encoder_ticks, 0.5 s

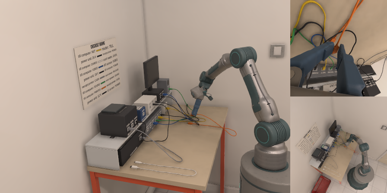R joints 40 27 98 30 62 -70, 516 -262 898, 24 37 -90, -29 91 29, 15. Torso joints 31. Base. Camera -30 1352 1594, 46 -83 -31, -88 -46 -8
2500,2354,3158,2388,2754,1247,15,31,0,0,2048

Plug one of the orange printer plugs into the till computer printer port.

2378,2282,3106,2388,2797,1450,8,31,0,0,2048
